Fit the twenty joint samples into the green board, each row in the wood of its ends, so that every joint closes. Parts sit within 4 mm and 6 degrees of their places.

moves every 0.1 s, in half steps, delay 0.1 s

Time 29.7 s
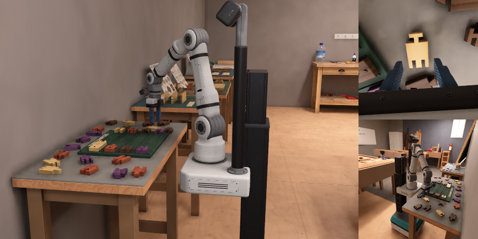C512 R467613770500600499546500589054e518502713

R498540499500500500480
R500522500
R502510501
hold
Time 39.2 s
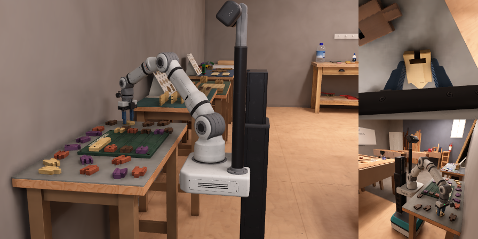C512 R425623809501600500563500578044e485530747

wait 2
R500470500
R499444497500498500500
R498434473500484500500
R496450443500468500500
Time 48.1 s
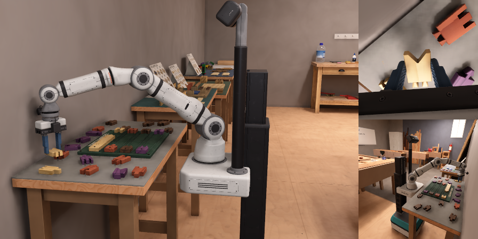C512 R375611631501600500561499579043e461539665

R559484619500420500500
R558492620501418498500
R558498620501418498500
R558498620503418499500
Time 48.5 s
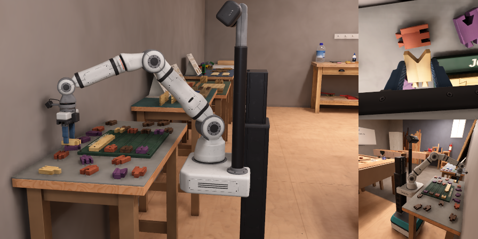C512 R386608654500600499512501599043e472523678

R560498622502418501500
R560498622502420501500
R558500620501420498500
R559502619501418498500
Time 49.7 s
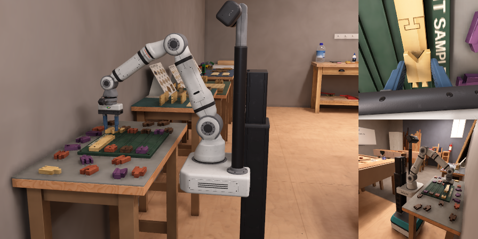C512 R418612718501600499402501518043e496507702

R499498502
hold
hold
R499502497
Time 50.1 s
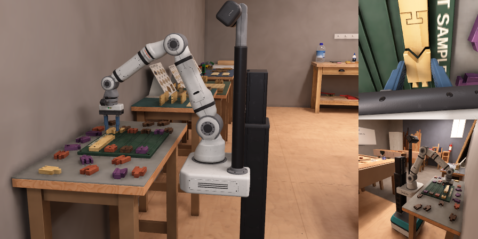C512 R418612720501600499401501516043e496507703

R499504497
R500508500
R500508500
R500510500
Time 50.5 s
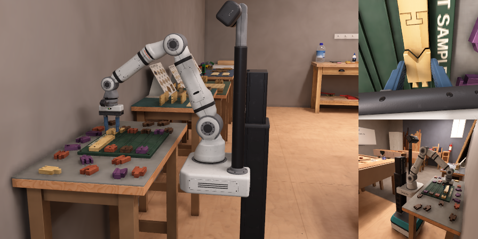C512 R418614719501600499401501516043e496507703

R500510500
R500510500
R500510500
R500510500
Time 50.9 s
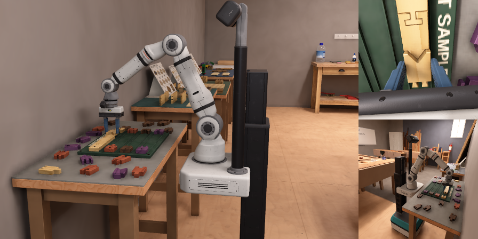C512 R418616719501600499401501516043e495508703

R500510500
R500510500
R501510498
hold
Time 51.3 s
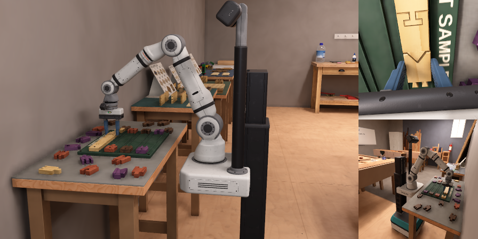C512 R418618719501600499401502516043e494508703

R500502500
hold
hold
R500500500500500500511
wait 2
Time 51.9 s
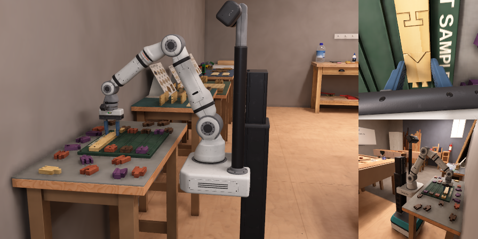C512 R418618719501600499401501516046e493508703

hold
hold
hold
R500480500
R499462497500502500500
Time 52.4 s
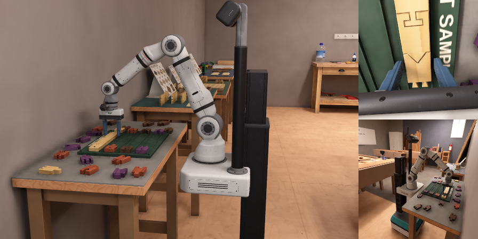C512 R418618719501600499401501516054e493508703

R493458474502510501500
R484468444500522500500
R467478407500538500500
R460484381500550500500
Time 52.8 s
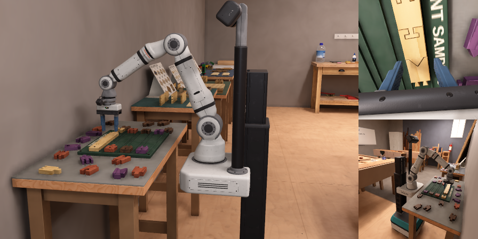C512 R415610712501600499404501526054e496507701

R457492368500554500500
R458496366500556500500
R457498368499556502500
R456500365497556501500
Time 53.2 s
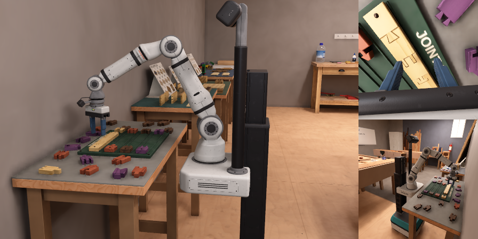C512 R407609685501600501421500561054e491509692

R456500365497556501500
R455500367498556499500
R457500368500556500500
R457502368500556500500
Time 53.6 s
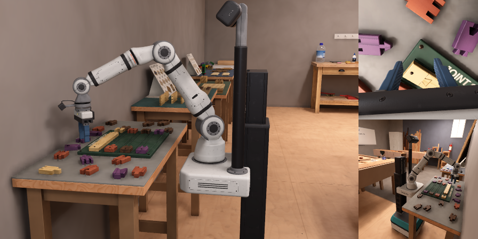C512 R397609657501600500451500587054e482515681

R456502365499556502500
R455502367497556501500
R455504367497556501500
R457506370499554502500
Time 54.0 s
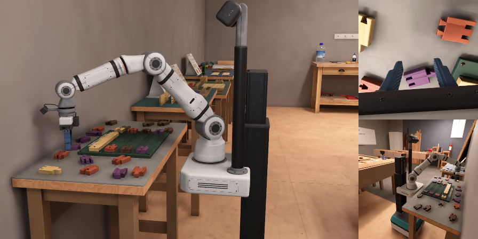C512 R388609630501600500489500599054e472526668

R461510383500548500500
R468512401500540500500
R475514427499530502500
R484512451499522502500
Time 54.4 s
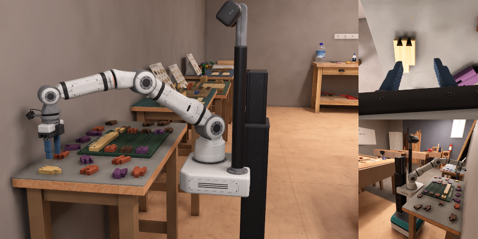C512 R381611607501600501521499598054e462544654

R492506476
hold
hold
hold
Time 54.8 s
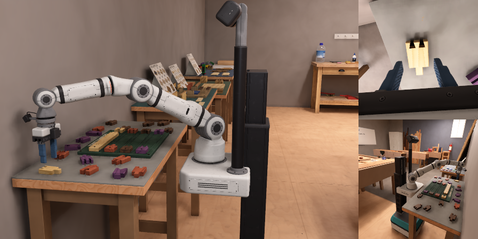C512 R380612602501600501528499596054e459552649

hold
hold
hold
R499498502
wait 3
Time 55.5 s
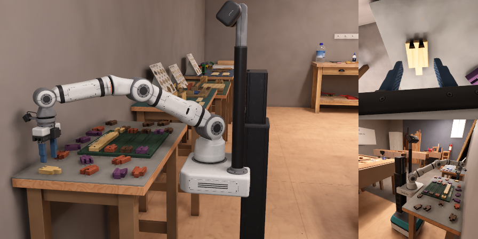C512 R379612603501600501528499596054e459551649

R501524498
R499546497
R499552497
R500540500500502500480
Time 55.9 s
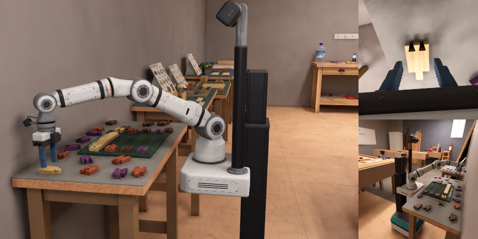C512 R379618602501600501528499596054e459552649

R502522501
R500510500
R500502500
hold
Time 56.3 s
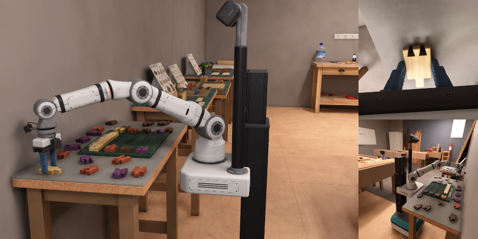C512 R379622602501600501529499596044e459553649

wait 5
R502502501
hold
hold
hold
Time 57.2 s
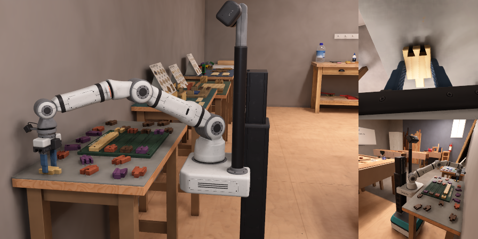C512 R379622603501600501528499596043e459553649

R500472500
R502444504500498500500
R509434527500490500500
R518446557500478500500
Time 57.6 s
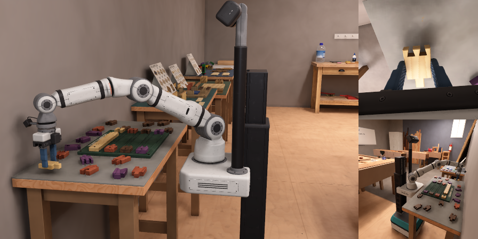C512 R380615603501600501527499596043e459551649

R528462594500466500500
R538474622500456500500
R543484637500452500500
R543490637501450498500
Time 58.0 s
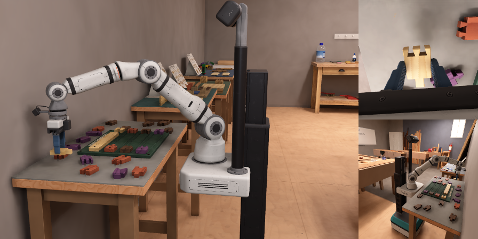C512 R386609624500600500501500600043e467534660

R542496634501450498500
R541498636501450498500
R543498637500452500500
R543498637502450501500
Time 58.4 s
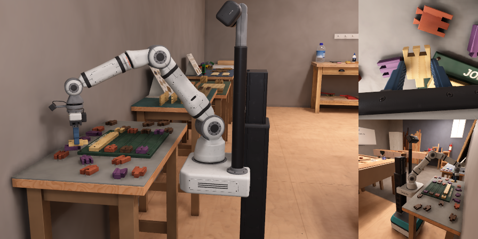C512 R395608652501600499466501594043e477520675

R543500637503450499500
R541500636503450499500
R541500636501450498500
R541498636500450500500
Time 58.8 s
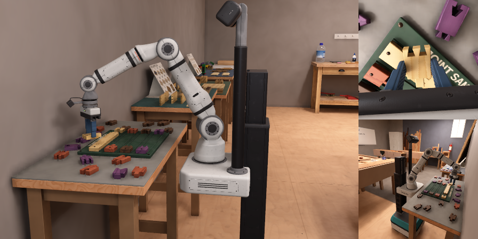C512 R403608680500600500436501577043e487512688

R540500637502450501500
R540500637503452499500
R541504636503452499500
R541508633501452498500
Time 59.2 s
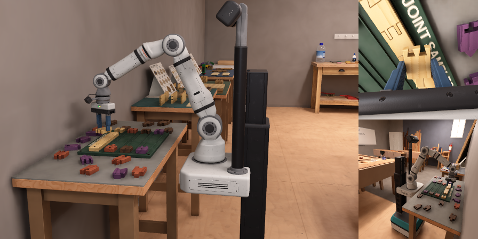C512 R412608708500600499413501550043e494508698

R536512621500456500500
R530516602502462501500
R520516577503472499500
R514514552503480499500
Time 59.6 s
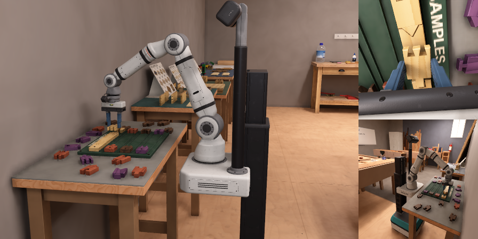C512 R419611731500600499402500522043e497507706

R506508528
hold
hold
hold
hold
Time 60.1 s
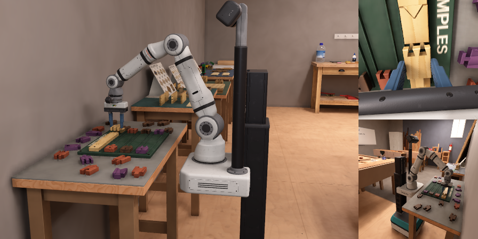C512 R421612736500600500401500516043e497508708

R500500500
R500504500
R499506497
R499508497
R500508500
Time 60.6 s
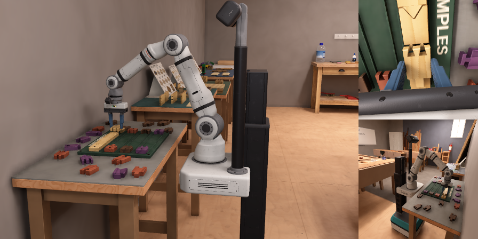C512 R420613735500600500401500516043e496508708

R500510500
R500510500
R500512500
R500510500
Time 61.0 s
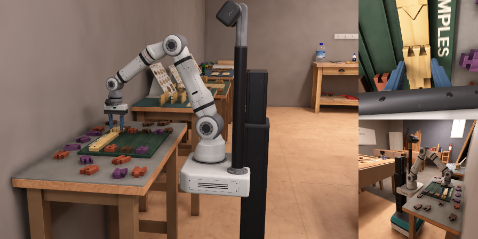C512 R420615735501600500401501516043e495508708

R500510500
R500508500
R500510500
R500510500
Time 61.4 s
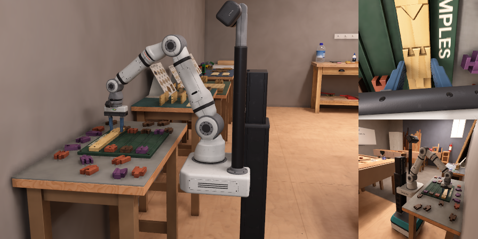C512 R421617735500600500401500516043e494509709

hold
hold
R500502500500500500511
hold
R500500500
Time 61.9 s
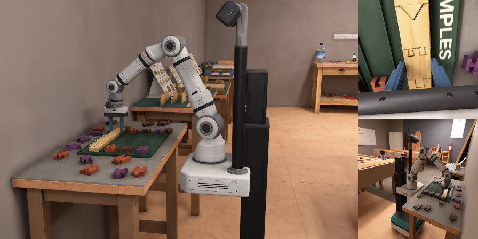C512 R421618735500600500401500516043e494509709

hold
hold
hold
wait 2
R500480500
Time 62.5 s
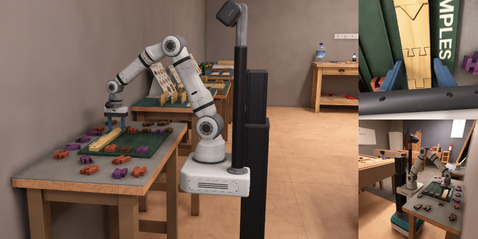C512 R420618735500600500401500516054e494509709

R500462496500502500500
R501458472500520500500
R499466442500542500500
R497478405500568500500
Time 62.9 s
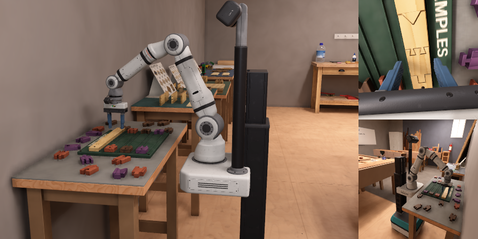C512 R421612732500600500403500525054e497507707

R496484381500586500500
R497492365498596499500
R496494362498600499500
R496498362498600499500
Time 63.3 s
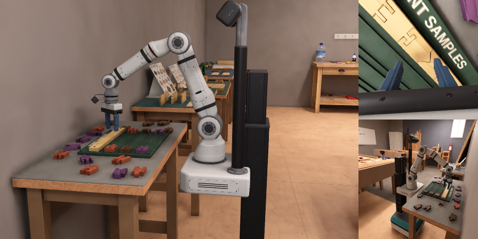C512 R420609707501600500435500576054e500505699

R495500364500600500500
R495500364499600502500
R495500364497600501500
R496500362497600501500
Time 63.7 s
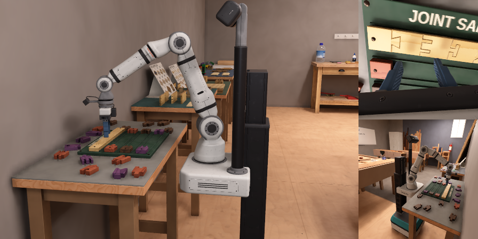C512 R419609679500600501501499600054e500505691

R496502362498600499500
R496500362497600501500
R495500364497600501500
R495500364499600502500
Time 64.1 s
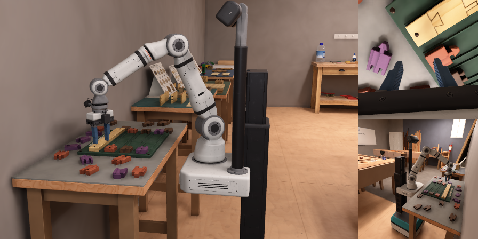C512 R418609651501600501566499575054e496508681

R494502361500600500500
R494506361498600499500
R494508365497598501500
R497510379499588502500
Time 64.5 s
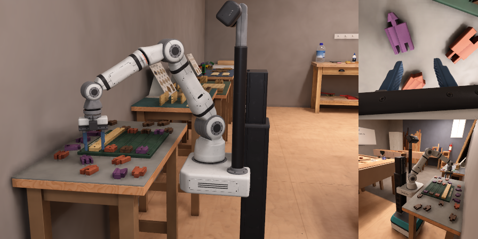C512 R417609623501600501599499514054e491513669

R498512396499576502500
R496514424497556501500
R496512450497538501500
R499506476500520500500
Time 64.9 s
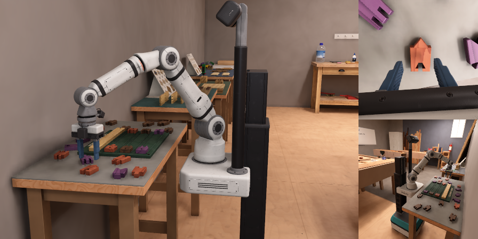C512 R416612604501600501594499466054e486520657

R501502491500506500500
hold
hold
hold
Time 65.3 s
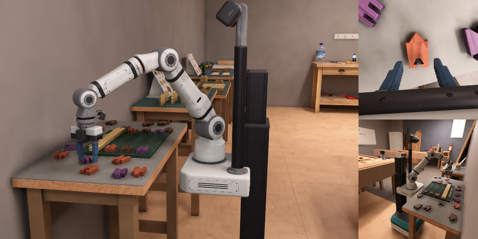C512 R416612602501600501592499461054e485522655

hold
R499522502
R500544500
R500552500
R500540500500500500480
